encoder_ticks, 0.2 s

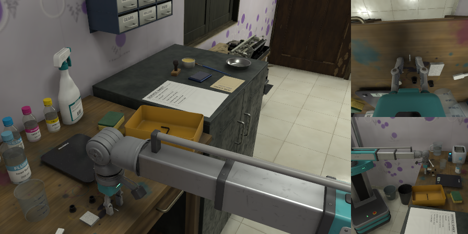R joints -52 157 153 0 -90 6, 541 618 11, 0 0 -100, -72 70 0, 25. Torso joints 566. Camera -42 596 623, 83 -20 -52, -23 -97 0
1462,157,153,2047,1026,2115,25,566

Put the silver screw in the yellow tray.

1462,156,153,2046,1026,2115,22,565
